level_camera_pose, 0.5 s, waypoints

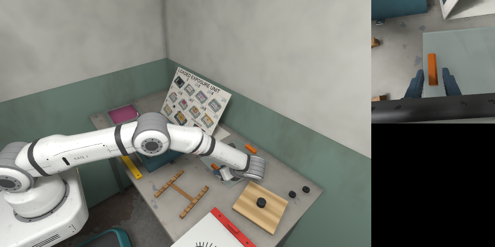R 141 712 591, -39 73 57, 83 0 56, 34. Base. Camera 735, -1 61 79, 100 1 0
R535678398461573557583500556034 B500500500

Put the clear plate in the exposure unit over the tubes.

R535678398462573557583500556000
